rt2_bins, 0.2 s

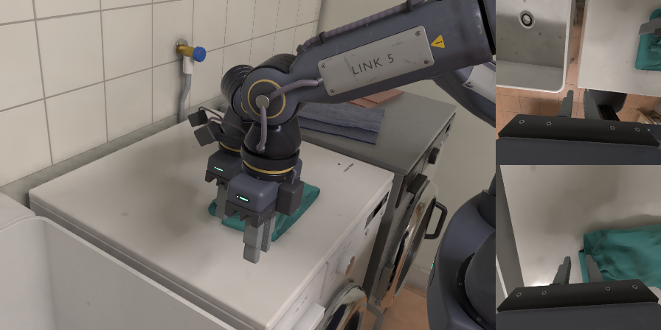R 528 213 49, 7 0 -100, 6 -100 0, 29. L 386 368 127, 0 0 -100, 0 -100 0, 19. Base. Camera 174 824 525, 41 -78 -48, -86 -51 10

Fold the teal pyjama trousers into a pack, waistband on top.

0 127 127 136 128 128 126 189 128 128 128 128 128 128 211 128 128 128
